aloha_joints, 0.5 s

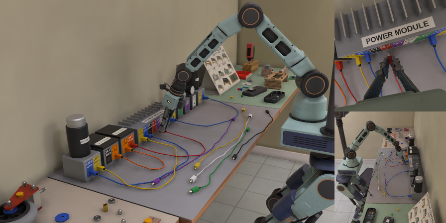R joints -24 38 -6 99 -9 22 27, 617 176 55, 38 1 -93, 1 -100 -1, 12. Torso joints 307. Base. Camera -190 1489 661, 48 -81 -33, -86 -50 -3
[-0.419, 0.660, -0.099, 1.733, -0.160, 0.387, 0.478, 0.09, 0.307, 0.000, 0.000, 0.000]

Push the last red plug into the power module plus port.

[-0.392, 0.703, -0.081, 1.645, -0.152, 0.438, 0.453, 0.00, 0.307, 0.000, 0.000, 0.000]
